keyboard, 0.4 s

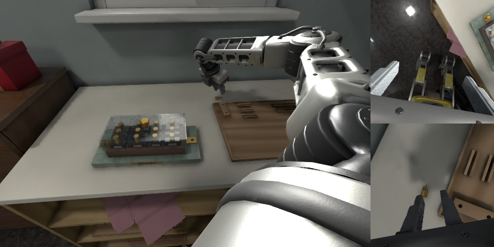R 148 356 617, 41 86 31, 61 0 -79, 28. L -299 47 68, 0 100 0, 69 0 72, 110. Base. Head -46 42. Camera 427, 0 67 74, 100 0 0

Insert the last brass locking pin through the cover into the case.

R> a3 f1 w21 i5 e20 l10
